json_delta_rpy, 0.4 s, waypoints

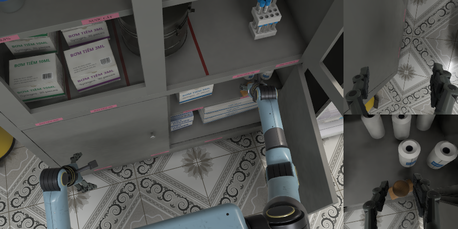R 705 -471 440, 60 -9 -79, -15 -99 0, 48. L 491 250 516, 29 -26 -92, -96 -11 -27, 104. Camera 82 20 1787, 39 -9 -91, -26 -97 -1

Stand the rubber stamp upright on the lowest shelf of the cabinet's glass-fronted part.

{"right": {"position": {"x": -0.2, "y": 0.1, "z": 0.3}, "rotation": {"roll": -0.3, "pitch": -0.8, "yaw": 0.2}, "grip": 0.08}, "left": {"position": {"x": -0.5, "y": -0.1, "z": 0.2}, "rotation": {"roll": -0.1, "pitch": -0.2, "yaw": 0.0}}}
